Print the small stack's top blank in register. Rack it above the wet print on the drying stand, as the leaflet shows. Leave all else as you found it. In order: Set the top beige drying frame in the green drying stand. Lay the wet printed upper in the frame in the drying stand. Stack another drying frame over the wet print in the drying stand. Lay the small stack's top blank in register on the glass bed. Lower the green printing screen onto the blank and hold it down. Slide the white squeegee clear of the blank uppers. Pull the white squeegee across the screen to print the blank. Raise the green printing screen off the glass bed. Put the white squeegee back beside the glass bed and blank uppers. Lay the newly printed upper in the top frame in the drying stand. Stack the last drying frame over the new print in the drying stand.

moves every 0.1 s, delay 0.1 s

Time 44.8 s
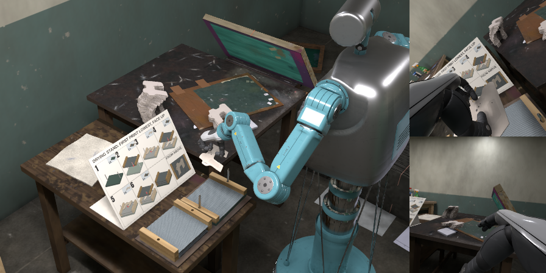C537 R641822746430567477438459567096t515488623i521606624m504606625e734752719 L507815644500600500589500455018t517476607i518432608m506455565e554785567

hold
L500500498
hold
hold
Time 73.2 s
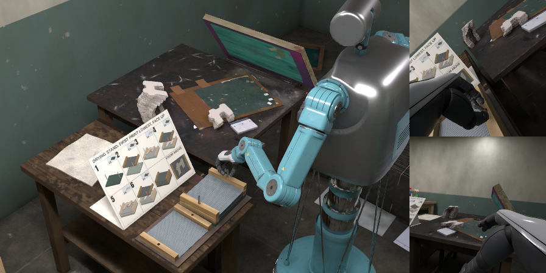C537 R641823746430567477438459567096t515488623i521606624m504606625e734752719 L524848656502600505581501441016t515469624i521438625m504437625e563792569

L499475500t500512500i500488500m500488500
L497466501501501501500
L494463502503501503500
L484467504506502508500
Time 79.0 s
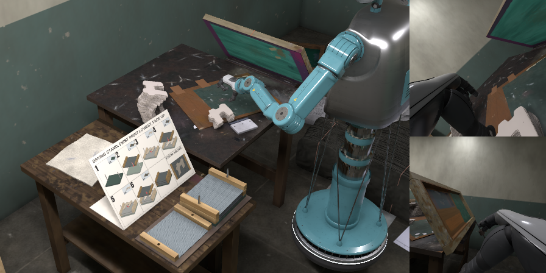C537 R678823828429567480441459570096t515488623i521606624m504606625e770752797 L522822760473592530561540432042t515491618i515412624m506456575e576783661

L492524513487500488500t500495491i501510483
L492524513487499488500t500497496i501506491
L492524514487499488500t500494497i500502503m500500499
L493523514488500489500t500499498i500500499
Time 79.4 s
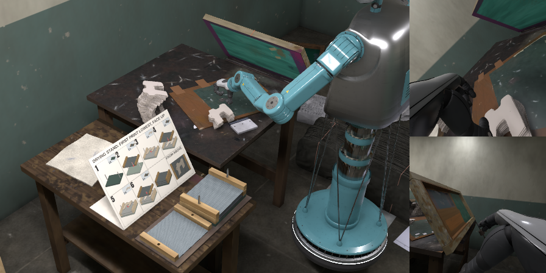C537 R678823828429567480441459570096t515488623i521606624m504606625e770752797 L519833765490599511567515427029t516484608i516423610m506456574e568781675

L494519511490500491500t500498500i500502498
L496514508493500493500t501492499i502511492m500500498
L498507504496500496500t500500499i500500498m500500501
Li500498500m500500501
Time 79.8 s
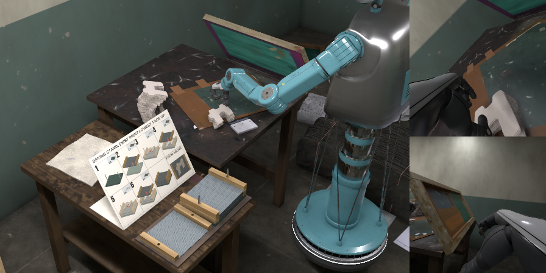C537 R678823828429567480441459570096t515488623i521606624m504606625e770752797 L518839768500600500568500426020t516478607i517429606m506456573e566779686

L500500500t500504500
hold
hold
L500510500
L500520500
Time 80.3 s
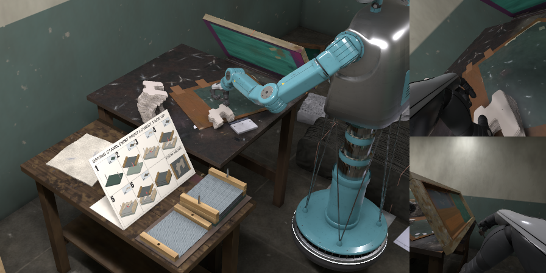C537 R678823828429567480441459570096t515488623i521606624m504606625e770752797 L518839768500600500568500426027t516482607i516424608m506456574e567780686

L500523500
L499519500
L500516500
L501512500
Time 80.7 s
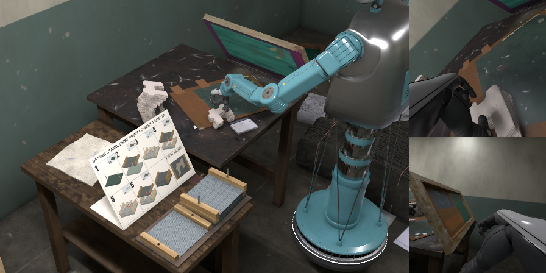C537 R678823828429567480441459570096t515488623i521606624m504606625e770752797 L518848768500600500568500426027t516482607i516424608m506456574e569782689

L501507500
L500503500
hold
hold
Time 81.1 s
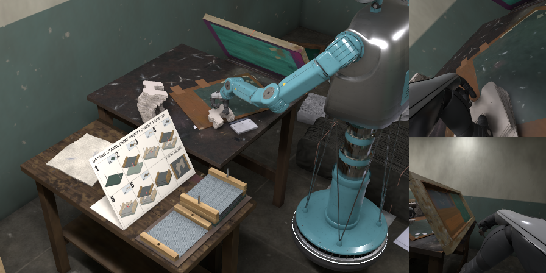C537 R678823828429567480441459570096t515488623i521606624m504606625e770752797 L518851768500600500568500426027t516482607i516424608m506456574e569782690

hold
Lt501495500i501505500
hold
Li500505500
Li500505500
Li500505500
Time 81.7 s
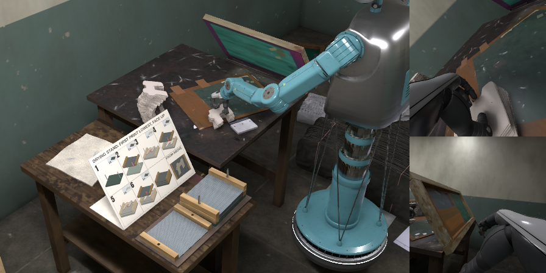C537 R678823828429567480441459570096t515488623i521606624m504606625e770752797 L518851768500600500568500426020t517477607i517429608m506456574e569782690

Lt500501500i501505500
Lt499504500i500505500
Lt500499499i500501499
Lt500495499i500501499m500500497
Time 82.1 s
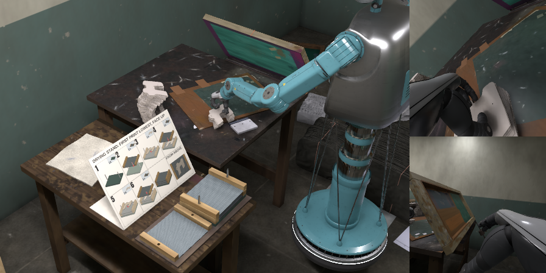C537 R678823828429567480441459570096t515488623i521606624m504606625e770752797 L518851768500600500568500426019t517479607i517435608m506456574e569782690

Lt500495499i500501499
Lt500496499i501504499m500500497
Lm500500497
L500498500m500500497
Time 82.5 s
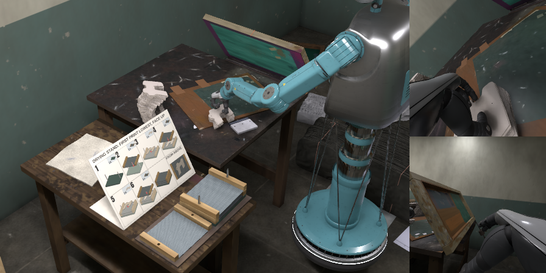C537 R678823828429567480441459570096t515488623i521606624m504606625e770752797 L518851768500600500568500426017t517476607i517432608m506456571e569782690

L500494500m500500497
L503490502m500500497
L508487506500501500500
L516485514m500500497
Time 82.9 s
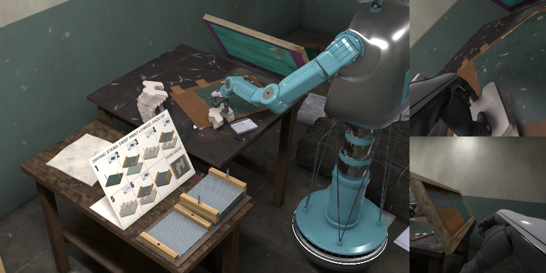C537 R678823828429567480441459570096t515488623i521606624m504606625e770752797 L519848769500600500568500426017t517476607i518432608m506456567e569782688

L526483522500502500500e501501504
L535485528500503500500e503503509
L539489531500503500500e507505515
L541496533500502500500e511508520
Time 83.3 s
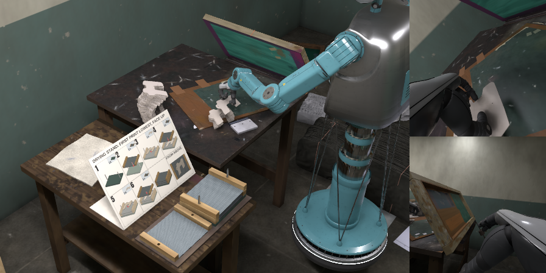C537 R678823828429567480441459570096t515488623i521606624m504606625e770752797 L531841778500600500565500424017t517476607i518432608m506456565e570783692

L542502534500503500500
L542506533
L541507533500503499500
L538512531500503500500
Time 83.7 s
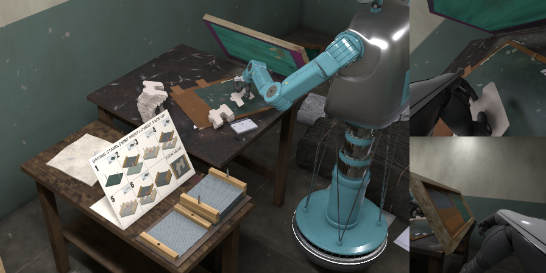C537 R678823828429567480441459570096t515488623i521606624m504606625e770752797 L548842792500600500563500422017t517476607i518432608m506456565e577787702

L534519528500502500500
L528522522500502500500
L519519514
L510513508
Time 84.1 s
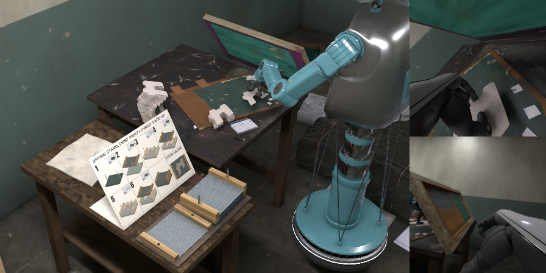C537 R678823828429567480441459570096t515488623i521606624m504606625e770752797 L562850803500600500560499420017t517476607i518432608m506456565e585789712

L504506503
hold
hold
hold
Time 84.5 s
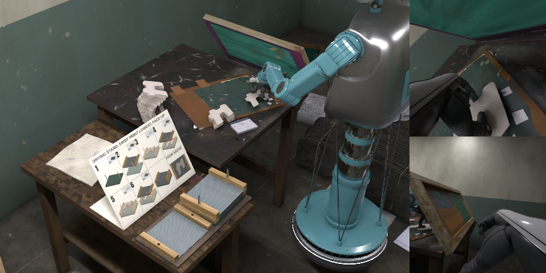C537 R678823828429567480441459570096t515488623i521606624m504606625e770752797 L563852804500600500560500420017t517476607i518432608m506456565e586790713

hold
hold
L499500499
hold
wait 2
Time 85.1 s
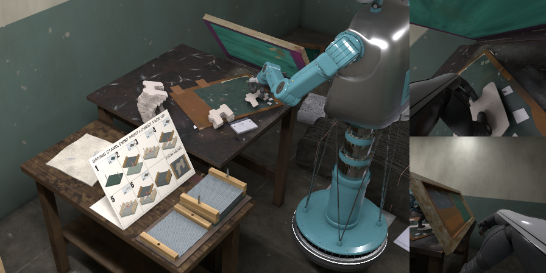C537 R678823828429567480441459570096t515488623i521606624m504606625e770752797 L563852804500600500560500420017t517476607i518432608m506456565e586790713

L501505499500499500500
L501510499
L501510499500499500500
L501507499500499500500
L501505499
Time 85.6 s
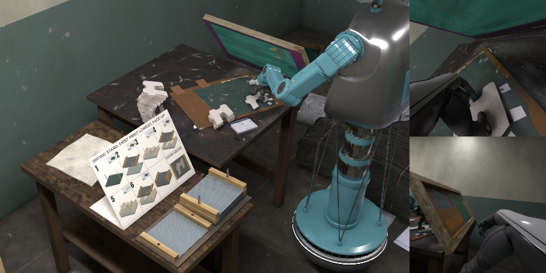C537 R678823828429567480441459570096t515488623i521606624m504606625e770752797 L563856803500600500561500421017t517476607i518432608m506456565e587790713

L501504500
hold
L501501500
hold
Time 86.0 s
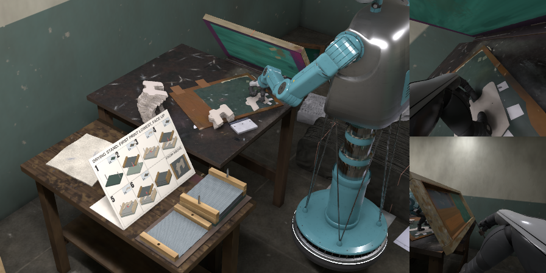C537 R678823828429567480441459570096t515488623i521606624m504606625e770752797 L564857803500600500561500421017t517476607i518432608m506456565e588791713

hold
R492502501495498502500t500502501i500498501m500497500 Lt499499499i500504498
R483503501489496504500t500508501i500492501m500492500 Li500501500
R477504502485494505500t500511501i500489501m500488500 Lt500501500i500499500
R475505502484493506500t500512500i500487500m500488500 Lt500502500i500498500
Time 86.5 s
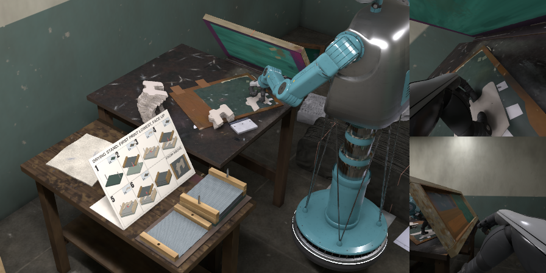C537 R672823828427560467440465572088t515495624i521598626m504599625e766754806 L564857803500600500561500421017t517476607i517432608m506456565e588791713

R475506502483493506500t500512500i500489500m500488500 Lt500503500i500497500
R475505502483493506500t500512500i500488500m500488500 Lt500503500i500497500
R474505503483493506500t500503500i500495500m500493500 Lt499505500i499492500m500500501
R474506502483493506500t500510500i500494500m500498500 Li498492500m500500505
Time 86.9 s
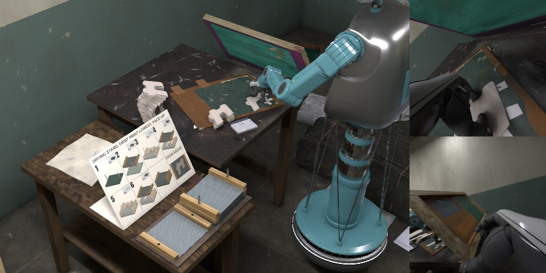C537 R661825828426542447435477572062t515508624i521584625m504585625e756760819 L564857803500600500561500421023t517480607i517429607m506456565e588791713

R474506502483493505500t500502500i500498500m500498500 Lt499502500i498492500m500500506
R474506501484493505500t500505500i500496500m500496500 Li499495500m500500506
R473506501484493506500t500508500i500494500 Lm500500505
R473506501483494506500t501522497i500486498m500492499
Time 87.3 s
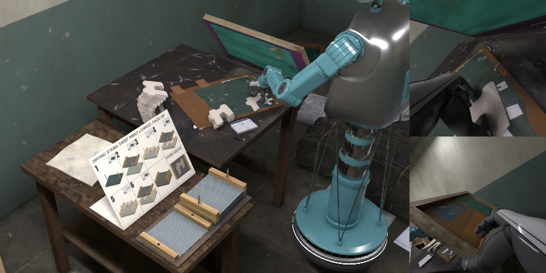C537 R651827828430521432429489569053t515513624i521580625m504582625e745771824 L564857803500600500561500421029t516482607i516421607m506456572e588791713

R472506500483494506500t500503500i500498500m500498500
R471505497484493506500t500494500i500504500 Li500501501
R470504491486494505500
R471503485489496503500 Li500502501
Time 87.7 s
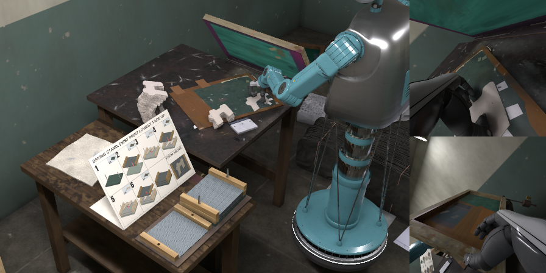C537 R639828826436497423423498564048t515516624i521579625m504579625e731782825 L564857803500600500561500421028t516482607i516422608m506456574e588791713

R476501481m500501500
R481499480498500500500 Li500502500
R485498482500500500500 Li500502500
R488498485
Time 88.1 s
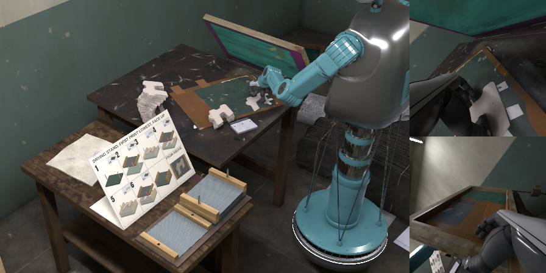C537 R630828818438492422422500562052t515513624i521580625m504580625e727786822 L564857803500600500561500421027t516482607i516423608m506456574e588791713

R493499491
Li500501500
hold
hold
L500492499
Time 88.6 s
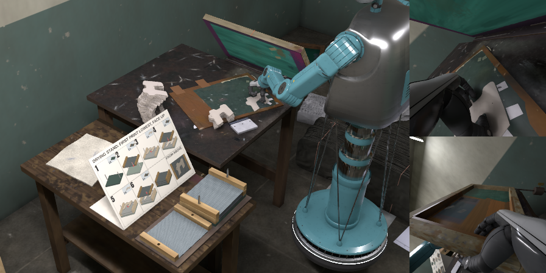C537 R628828816438493422422500562052t515513624i521580625m504580625e727786822 L564857803500600500561500421027t516482607i516425607m506456574e588791713

L499483497
L497473489501501501500e486498481
L495468479i500499500e482499470
L493468468502502501500e481500460
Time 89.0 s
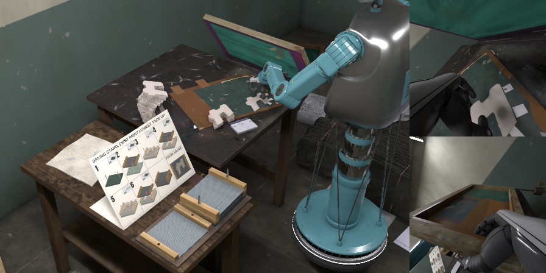C537 R628828816438493422422500562052t515513624i521580625m504580625e727786822 L563847798499600501560501420027t516482607i516425607m506456574e583790706

L491472460503503501500e482499452
L490483453503504502500e486496446
L489494448503504502500e490494442
L488500446503503502500e493491441
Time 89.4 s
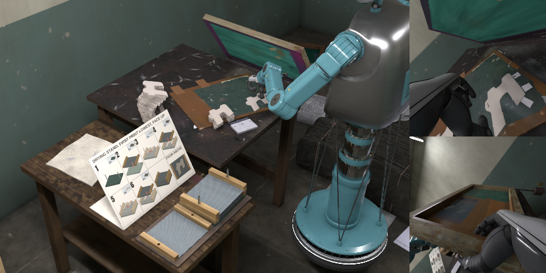C537 R628828816438493422422500562052t515513624i521580625m504580625e727786822 L559839780497600506556507418027t516482607i516424607m506456574e577789684

L488501446503503502500
L488500447503504502500
L489500447503504502500
L489501449504504502500
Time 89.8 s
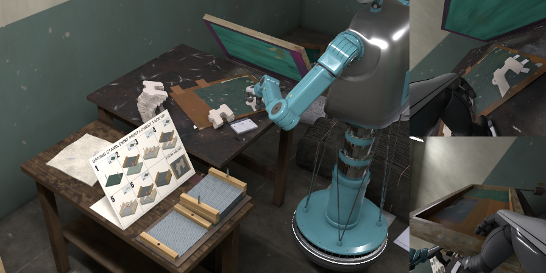C537 R628828816438493422422500562052t515513624i521580625m504580625e727786822 L553839757493599511552513415027t516482607i516424607m506456574e575782659

L490501453503503502500
L492500463502503501500
L494500475502502501500
L497501488
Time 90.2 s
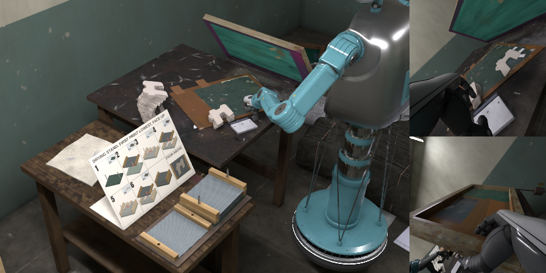C537 R628828816438493422422500562052t515513624i521580625m504580625e727786822 L550839741492598515547517414027t516482607i516424607m506456574e576772645

L499501496
hold
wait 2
Lt501501501i500499502m500500501
Lt502505508i500493510m500499512
